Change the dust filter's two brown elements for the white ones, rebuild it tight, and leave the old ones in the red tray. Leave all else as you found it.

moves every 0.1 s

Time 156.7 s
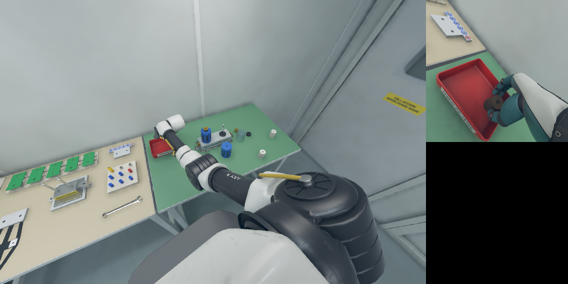C550 R437660390500600500430500571035t515520624i524570625m506572626r490542556l478542551e494601305 E466550

Rr500498506l501498505
Ri500502500r500498506l500498504
Ri500501500r500500503l501498506
R500498498i500501500r500500502
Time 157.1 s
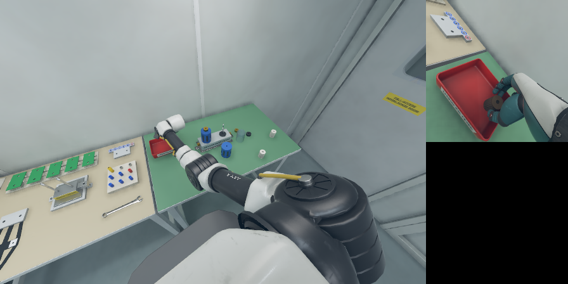C550 R437660390500600500430500571037t515521624i524572625m506573625r490540562l479539557e494601305 E466550

Rr500500502l501499504
Rr500500502l500500502
Rr500500502
Rr500500502
Rt500498500i500502500m501502500
R500488499
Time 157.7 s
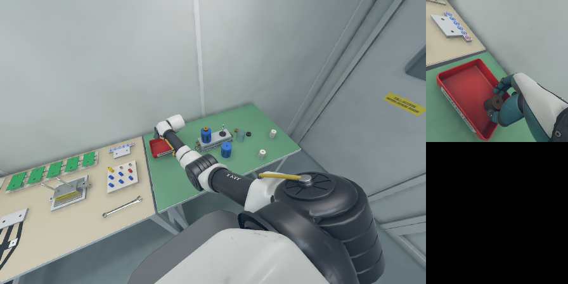C550 R437659390500600500430500571038t515520624i524573625m506573625r490540566l479539560e494601305 E466550

R501474499500501500500m500502500
R507462503500503500500
R516457509500504500500
R530460518500505500500
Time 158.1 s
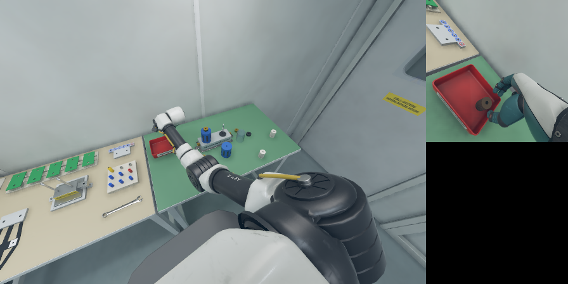C550 R440647392500600500432500574041t515519624i524575625m506575625r490540566l479539560e495602305 E466550

R543467524500506500500
R552477526500506500500
R556484525500506500500
R558489523500506500500
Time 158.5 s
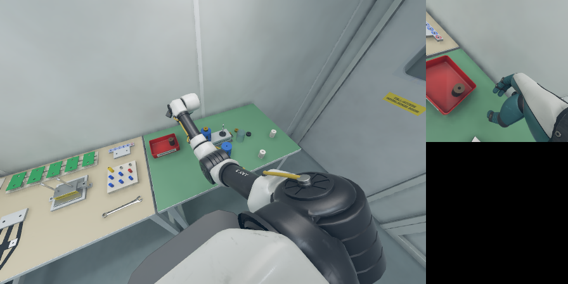C550 R461637403500600500439500579041t515519624i524575625m506575625r490540566l479539560e507603312 E466550

R559492522500506500500
R560495519500506500500
R561496517500507500500
R562499515500507500500
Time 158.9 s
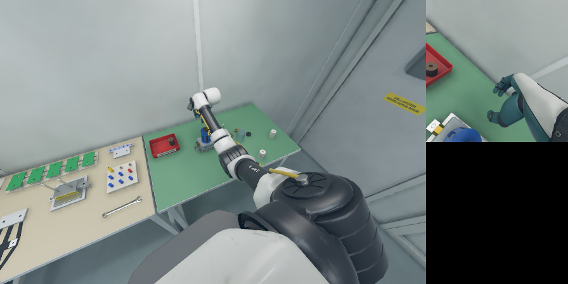C550 R486635412500600500446500584041t515519624i524575625m506575625r490540566l479539560e523604318 E466550

R563501513500506500500
R563502511500506500500
R564502509500506500500
R562503506500506500500
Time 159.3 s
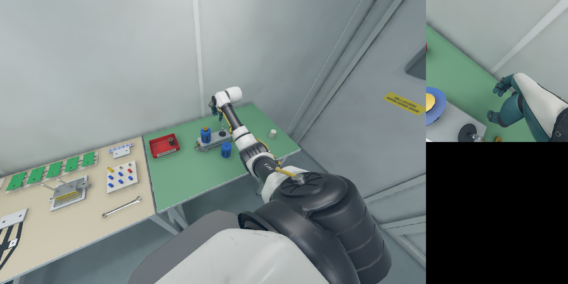C550 R512636417499600500454500589041t515519624i524575625m506575625r490540566l479539560e542603320 E466550

R564504504500507499500
R564505501500507499500
R563506499500506500500
R563507497500506500500
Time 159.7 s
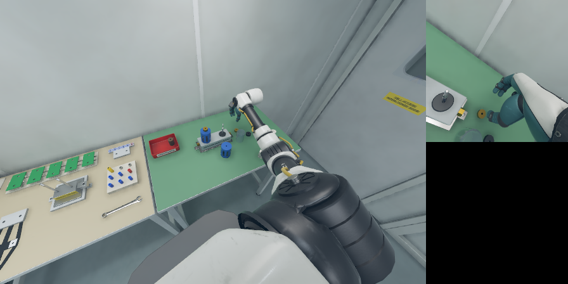C550 R539639419500600500463500593041t515519624i524575625m506575625r490540566l479539560e561600318 E466550

R563507496500506500500
R563508493501507500500
R562508491501507500500
R562510488500506500500
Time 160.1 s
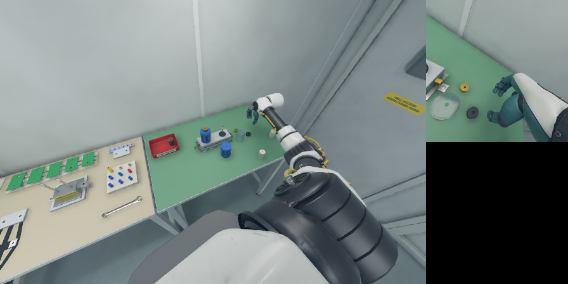C550 R565643417500600500472500596041t515519624i524575625m506575625r490540566l479539560e579593313 E466550

R561510487500506500500
R558510484500506500500
R555510483500506499500
R544509484500505499500
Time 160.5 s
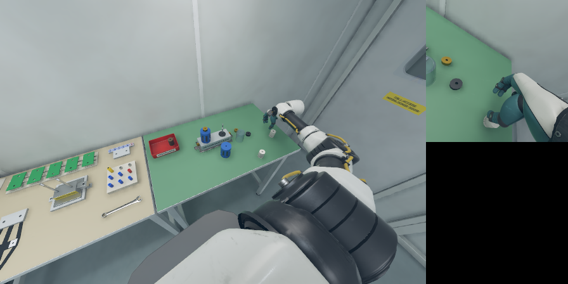C550 R590649411500600500480500598041t515519624i524575625m506575625r490540566l479539560e591584308 E466550

R529507487500503500500
R515504492500502500500
hold
hold
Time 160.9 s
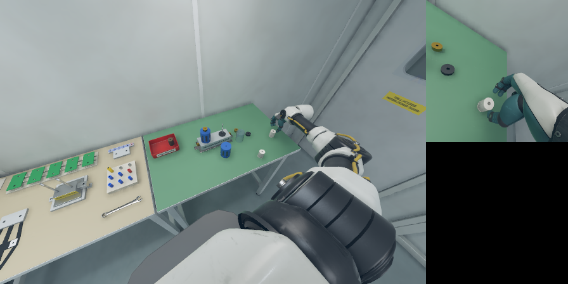C550 R598651408500600500483500599041t515519624i524575625m506575625r490540566l479539560e594582307 E466550

hold
hold
hold
R498498497
hold
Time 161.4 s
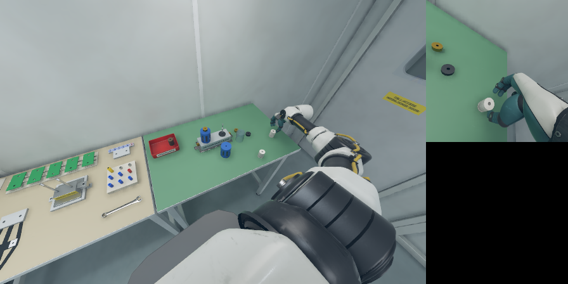C550 R598651408500600500483500599041t515519624i524575625m506575625r490540566l479539560e594582307 E466550

R498498498
hold
hold
R499509499
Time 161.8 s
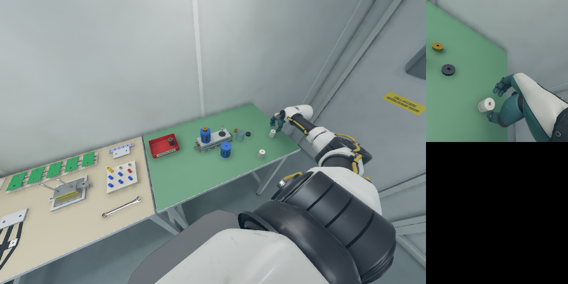C550 R598651408500600500483500599041t515519624i524575625m506575625r490540566l479539560e594582307 E466550

R498519500t500507500i500494500m500494500
R496522499t500513500i500488500m500488500
R497516499i500488500m500488500
R498508498t500503499i500498499m500498499
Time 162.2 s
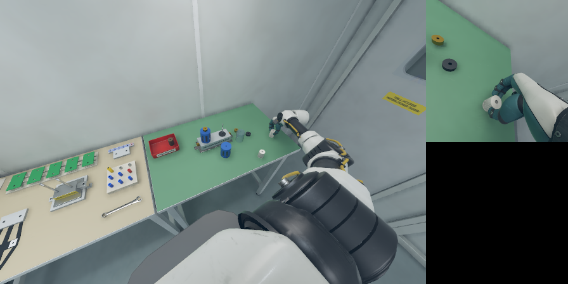C550 R597660409500600500483500599026t515526625i524565626m506567626r490540566l479539560e587588309 E466550

Rt501509497i499500499m500498498r500500498l500500498
Rt501515495i499499499m500495497r500500497l501500497
R499499498t501515496i499496499m500493497
Rt500509498i500497499m500494498r500500497l501501497
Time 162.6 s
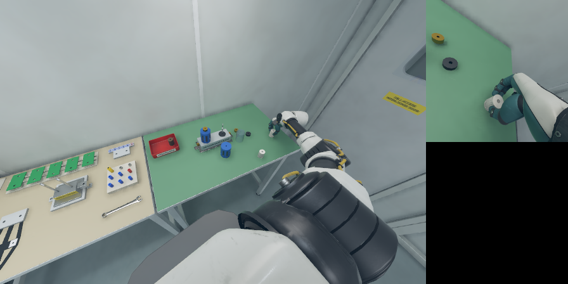C550 R597661409500600500483500599024t516529624i523566625m506569625r490540563l479539557e587589309 E466550

R498493499t500510498i500495499m500492498r500500497
R498484499500499500500t500512497l500500498
R490475498500498500500t500511497i499496499r500500497l500500498
R476473495500497500500t500509498i499498500m500494498l500500498
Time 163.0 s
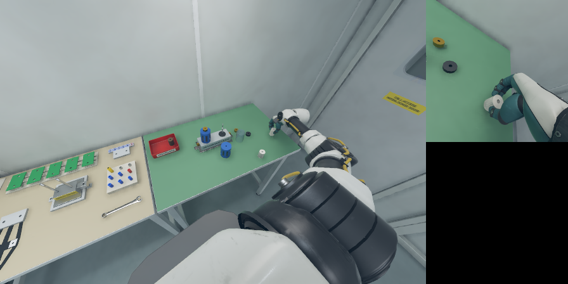C550 R596656409500600500482500598024t515528624i524565625m506568625r490540560l479540554e590586307 E466550

R461472494500495500500r500501497l500501498
R449470493500494500500t500511497i500497499m500493497l500501498
R444469493500494500500t500512497i499496499m500492497
R441469493500493500500t501514496i499495498r499501499l500501499
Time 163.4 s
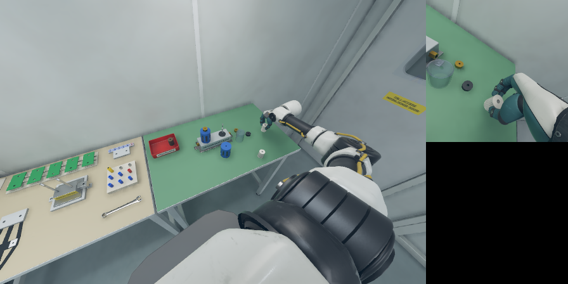C550 R577644407500600500474500597024t515528624i524565625m506568625r490541557l479541552e597579305 E466550

R441471493500493500500l500501499
R440471493500493500500m500492497r499501499
R440473493500493501500i500496499r500502499
R440474493500493501500
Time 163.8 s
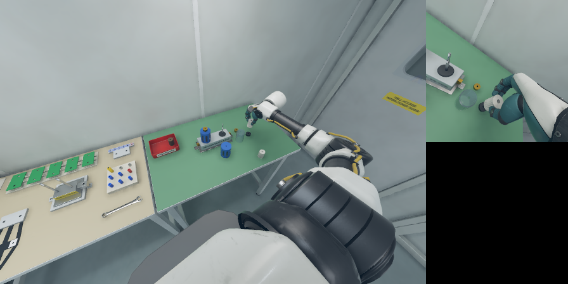C550 R553633404500600501465500594023t515528624i524565624m506568625r490542556l478542551e593584306 E466550

R440475493499493500500t500511498i500497500m500493498
R440476494499493500500t500508498i499498500m500494498
R441480494500493500500
R445485494500494500500
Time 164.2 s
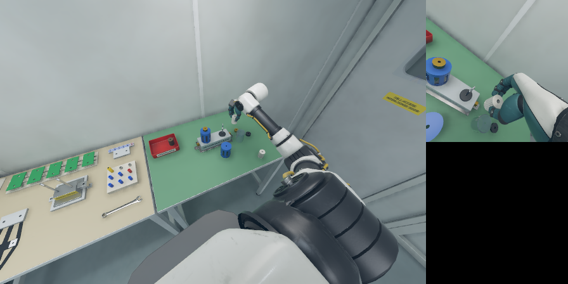C550 R528624401500600500456500590024t515528624i524566625m506568625r490543556l478542551e574599311 E466550

R456493495500495500500t500509498
R472501496500497500500
R486504497500498500500
hold
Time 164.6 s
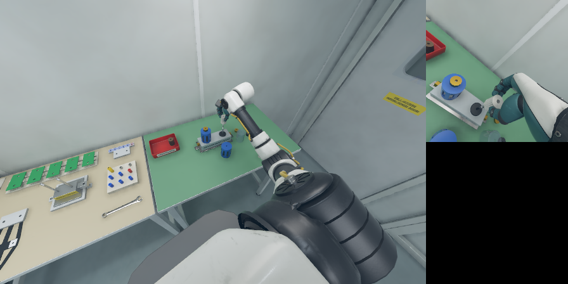C550 R516624400500600500451500587024t515528624i523566625m506568625r490543556l478542551e560606313 E466550

R499499499
hold
hold
hold
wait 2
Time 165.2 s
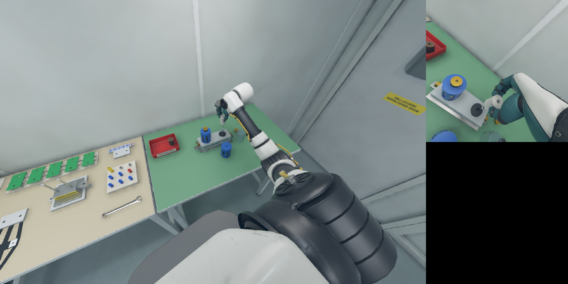C550 R515624400500600500451500587024t515528624i523566625m506568625r490543556l478542551e559606313 E466550

R501499499
hold
hold
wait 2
R500500498501500500500
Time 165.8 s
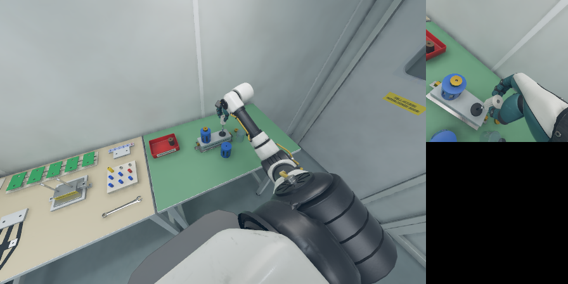C550 R515624400500600500451500587024t515528624i523566625m506568625r490543556l478542551e560606313 E466550

R500502498
R500505498
R499507498
R499510499
